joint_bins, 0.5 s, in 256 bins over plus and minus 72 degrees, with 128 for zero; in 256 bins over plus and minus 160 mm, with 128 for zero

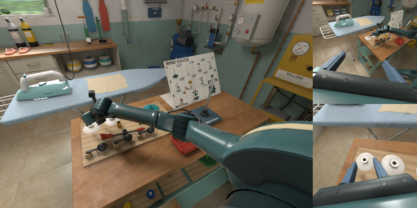R joints 58 19 -60 72 -149 55 33, 684 -81 88, 70 19 -69, 27 -96 1, 47. L joints -3 70 51 111 -64 90 -30, 370 389 391, 57 -62 -53, -77 -63 -9, 110. Torso joints 390. Base. Head -35 36. Camera 101 -50 534, 67 -46 -58, -57 -82 0

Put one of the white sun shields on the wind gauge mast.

129 119 127 109 127 117 124 108 128 128 128 128 128 128 128 255 128 128 128 128 128 128
